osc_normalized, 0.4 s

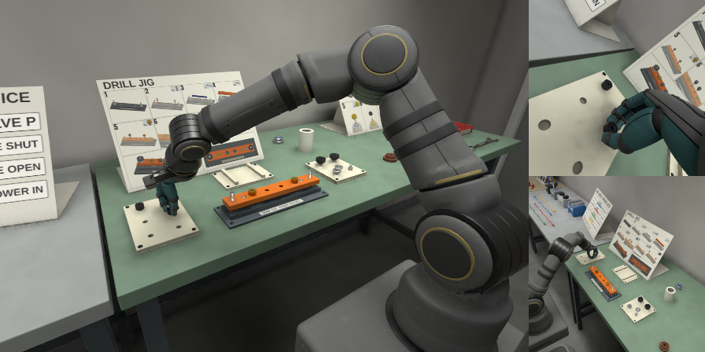R 512 274 27, 0 0 -100, 99 15 0, 13, tips 13 27 104, 20 53 105, 5 53 105. Base. Camera -49 383 369, 76 -48 -44, -53 -85 0

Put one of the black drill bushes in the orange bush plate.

[-0.003, -0.006, 0.193, -0.002, 0.000, -0.013, 1.00, 0.001, 0.006, 0.006, -0.002, -0.009, -0.001, 0.000, 0.000, 0.000, 0.000, 0.000, 0.000]
